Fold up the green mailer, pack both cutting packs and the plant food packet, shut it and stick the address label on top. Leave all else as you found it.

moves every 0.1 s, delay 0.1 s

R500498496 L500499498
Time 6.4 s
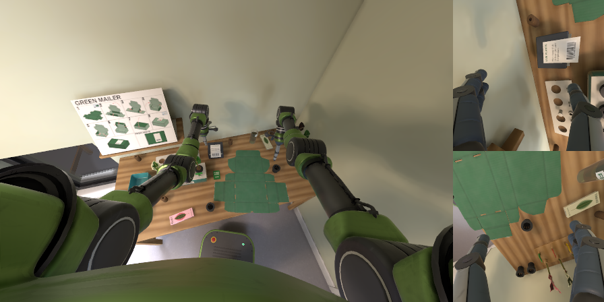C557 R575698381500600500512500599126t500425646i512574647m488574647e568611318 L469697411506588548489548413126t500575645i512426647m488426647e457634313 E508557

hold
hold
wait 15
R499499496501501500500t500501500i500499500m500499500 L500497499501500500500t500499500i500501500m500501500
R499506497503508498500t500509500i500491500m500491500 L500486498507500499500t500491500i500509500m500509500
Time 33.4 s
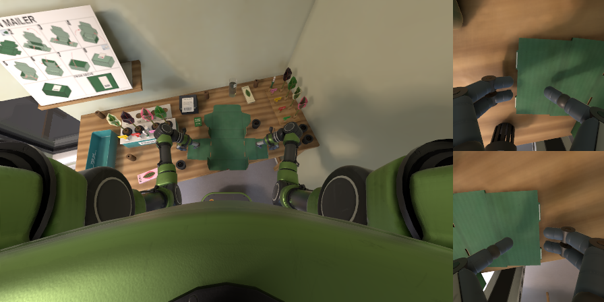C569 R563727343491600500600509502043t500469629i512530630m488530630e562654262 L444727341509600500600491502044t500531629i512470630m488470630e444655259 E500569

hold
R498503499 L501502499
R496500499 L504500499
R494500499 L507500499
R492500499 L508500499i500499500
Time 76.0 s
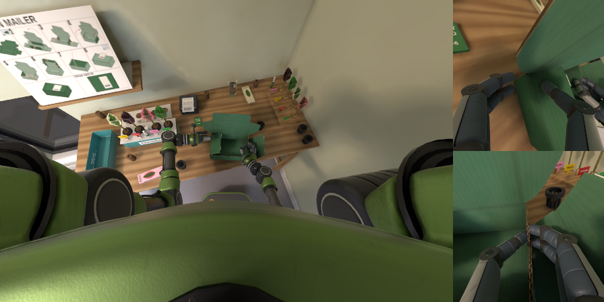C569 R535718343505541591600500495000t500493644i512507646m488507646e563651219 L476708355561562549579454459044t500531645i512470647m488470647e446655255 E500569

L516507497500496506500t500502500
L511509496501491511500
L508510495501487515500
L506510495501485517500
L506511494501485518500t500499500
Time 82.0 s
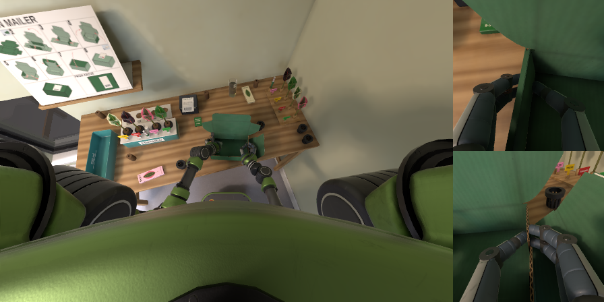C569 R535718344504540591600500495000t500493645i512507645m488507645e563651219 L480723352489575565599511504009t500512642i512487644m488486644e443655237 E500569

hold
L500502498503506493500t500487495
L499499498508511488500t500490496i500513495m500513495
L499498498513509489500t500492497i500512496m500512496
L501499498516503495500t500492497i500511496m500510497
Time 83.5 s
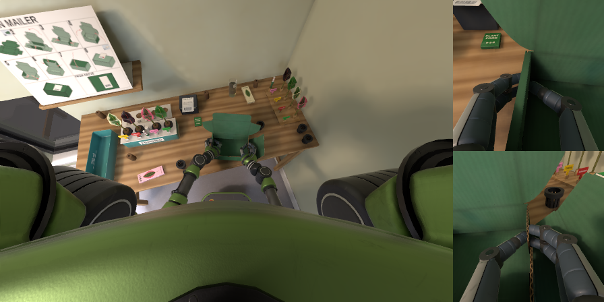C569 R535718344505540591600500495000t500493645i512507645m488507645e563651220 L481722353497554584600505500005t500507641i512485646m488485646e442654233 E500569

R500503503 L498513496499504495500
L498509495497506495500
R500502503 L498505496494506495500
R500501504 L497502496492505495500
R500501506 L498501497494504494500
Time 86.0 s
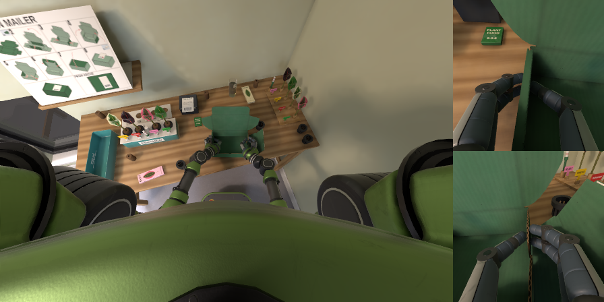C569 R535715352497540592600499504004t500489645i512511646m488510645e559653226 L480722355495561579600502505004t500508642i512487646m488487646e443654234 E500569

R509452502487492507500t500481501i500518501m500519502
R519447505481489509500m500514501 Lt500494497i500508497m500510496
R529449507477488509500m500508500
R543461509476488508500t500497500i500504500
R554473511476488508500
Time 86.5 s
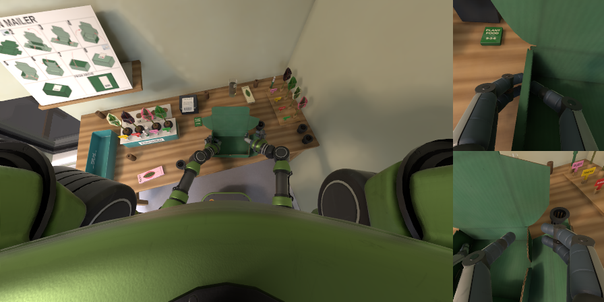C569 R541696353481557580598512515042t500469646i512529646m488529647e554653226 L480722355496561579600502504004t500509642i512487646m488487646e443654234 E500569

R562486511479490506500m500501500
R564496511484492505500
R560510511
R552523511
R534540508
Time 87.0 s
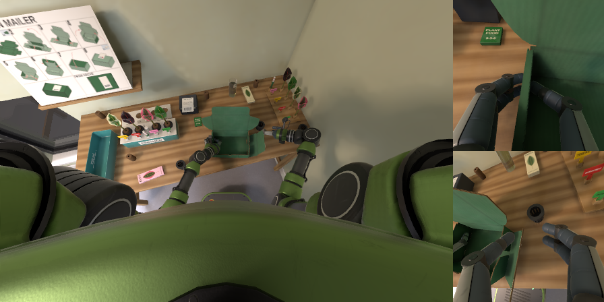C569 R565694357467572561595524522044t500469646i512530646m488530646e558656249 L480722355496561579600502504004t500508641i512487646m488487646e443654233 E500569

R517550506
R504553503
R499547502
R497532500499500499500
R498516500
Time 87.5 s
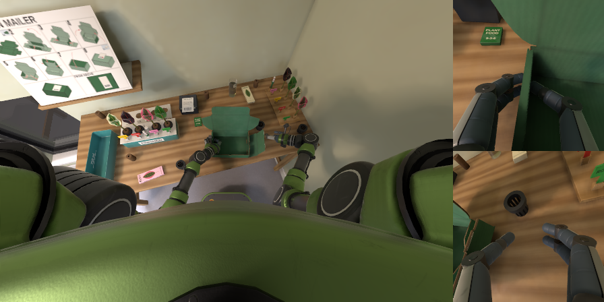C569 R571713359467572561594524523044t500469646i512530646m488530646e563655258 L480722355496561579600502504004t500508641i512487646m488487646e443654234 E500569

hold
hold
hold
R482500496500500502500
R465499493500500503500
R458493493500498505500
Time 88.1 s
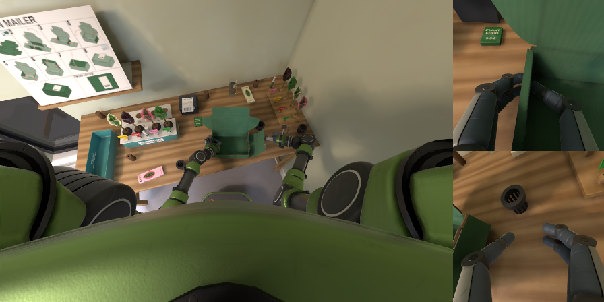C569 R568716359467573560594525522044t500469646i512531646m488530646e563655258 L480722355496561579600502504004t500508641i512487646m488487646e443654233 E500569

R463485496501496506500
R469482500501494508500
R469484501500493509500
R469487502500493509500
R467491502500492509500
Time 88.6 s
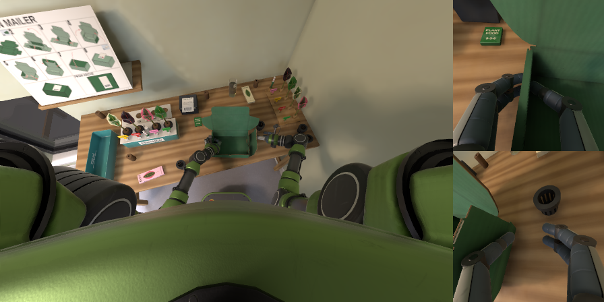C569 R553710358456569558590533528044t500469646i512531646m488530646e560655254 L480722355496561579600502504004t500509641i512487646m488487646e443654234 E500569

R468494502500492509500
R470496502500492509500
R473496502500493509500t500499500
R474497501500494508500
R475500500t500491501 Lt500493498i500510497m500511496
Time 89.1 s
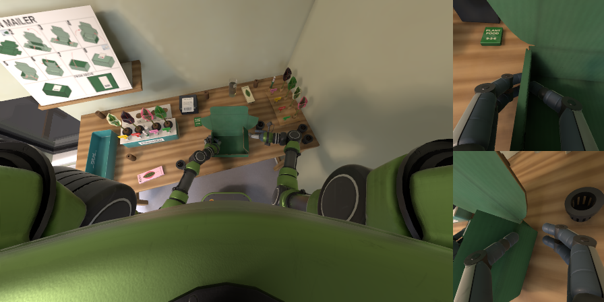C569 R541708359442563552581544537036t500477643i512531646m488530646e560655258 L479722355496561579600502504004t500508641i512486646m488487646e443654234 E500569

R475504499500499501500t500486503 L502501499501500499500t500494498m500512495
R479509497500504494500t500481504 L502501499t500496499i500512496m500513495
R482511496500509489500t500476506 Li500514495m500515494
R485513494500513484500t500471506 Lm500515495
R487514493500514483500t500468506
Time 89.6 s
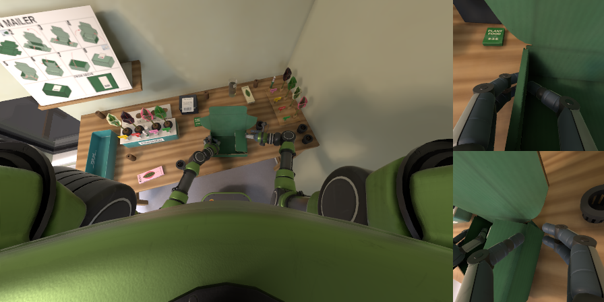C569 R535709359447565554585541534028t500485640i512531646m488530646e559655256 L478722355495560580600502505005t500505641i512482647m488483647e443654233 E500569

R487514493500515482500t500464506
R488515493499514483500t500460506 Li500517494
R488515494499511487500t500457506
Rt500455505
Rt500453504
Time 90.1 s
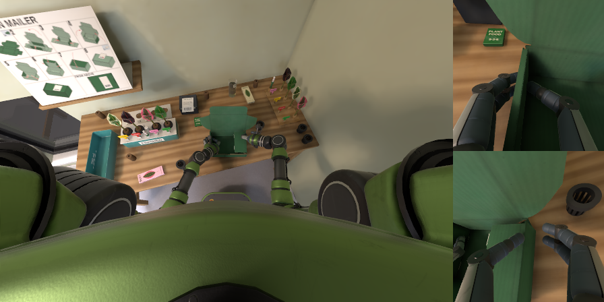C569 R534710359474573564597520517028t500485640i512531646m488530646e556655244 L478722356495560580600502505007t500504641i512481648m488480648e443655234 E500569

R491516496t500451504
hold
R490516496
R488519496497500497500t500482506i500495500m500495500
R487526495497503493500t500488505
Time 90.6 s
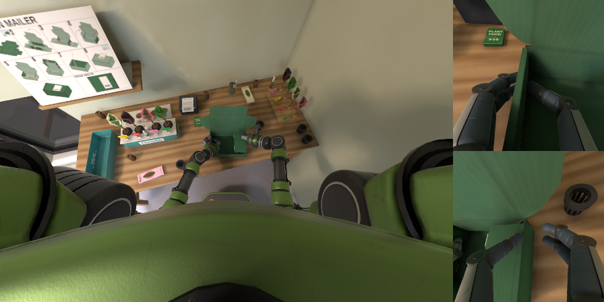C569 R534710358476572564597519515029t500483640i512530646m488530646e556655242 L478722356495560580600502505007t500504641i512480648m488480648e442654234 E500569

R487531494497506490500t500489505
R491536493497509487500t500490506i500500499m500500499
R502501502499498502500t500482508i500499500m500499500 L500501502500500500500
R503501502499498503500t500476511 Li500516494m500516494
Rt500471512 Lt500497499
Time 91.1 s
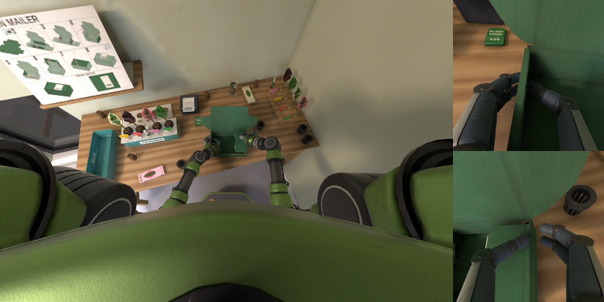C569 R533710359483573566599513511017t500492637i512526646m488526646e558655240 L479722356495560580600502505004t500505641i512484647m488483648e444654235 E500569

Rt500469510 Li500513495m500513495
Rt500467508
Rt500465507 Lm500514495
R500503499498500498500t500466502i500505500m500505500 L501501499500503498500t500497498
R510496495497499497500 L501501497501505497500
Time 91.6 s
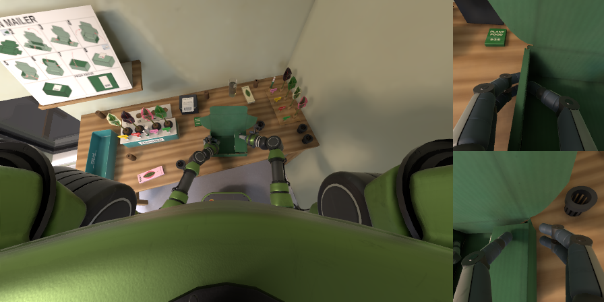C569 R533710358481573566598515512048t500459648i512525646m488525646e557655239 L478722356494560580600502506004t500505641i512483647m488483647e443654234 E500569

R519491495496497499500t500491498 L500500496502506497500
R524491497498494504500t500502499 Lt500494497i500511496
R526496500499491509500t500509499 L500501497502502498500t500493497
R528500502500489512500t500513500 L500503499502501499500m500511496
R529503503500489512500t500514499 L500504499503501499500
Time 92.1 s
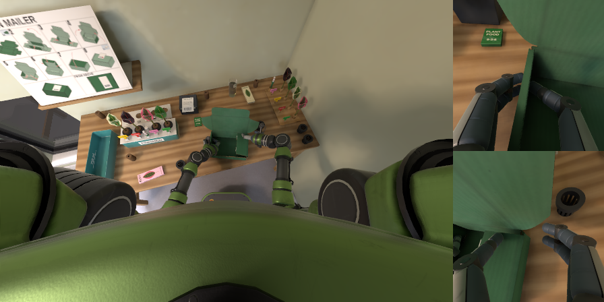C569 R540708357473574562596520518062t500450646i512530646m488530646e556655242 L478722354500559581600499501004t500507641i512486647m488485647e443654232 E500569

R530506503500491511500t500514499 L499505499
R525507503500493508500t500512499 L499506499503501499500
Rt500510499 L499508499503501499500
L499509499504501499500
R500500500t500502500 L500510499t500495499i500513495m500514495
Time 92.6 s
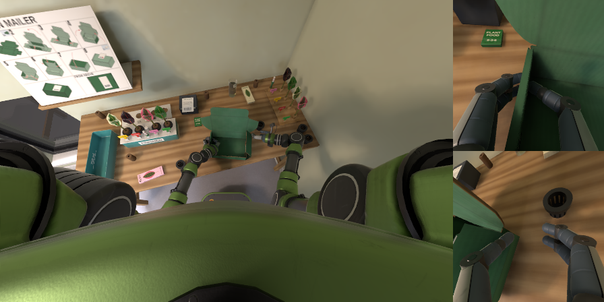C569 R550710358457569558590532529044t500469645i512530646m488530646e559656253 L478722355499557582600500501004t500506641i512486647m488485647e443654233 E500569

hold
hold
Rt500499501
hold
Rt500498501
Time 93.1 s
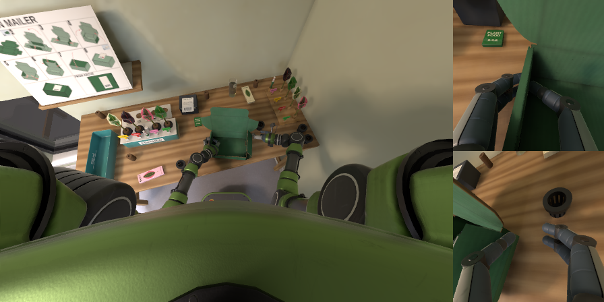C569 R550710359457569558590532529043t500470645i512530646m488530646e559655254 L478723355498556583600500502004t500507642i512486647m488485647e443654233 E500569

hold
hold
hold
R499501501t500499500
R498501502
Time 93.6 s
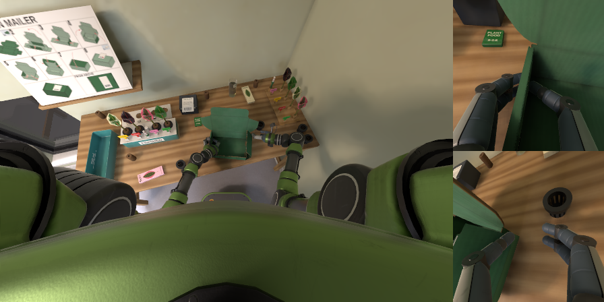C569 R550710359457569558590532529044t500469646i512530646m488530646e559655254 L478723355498556583600500502004t500507642i512486647m488485647e443654233 E500569

hold
hold
hold
R507496488500504502500t500498499i500502500m500502500
R514490477500506503500t500494499i500505500m500505500
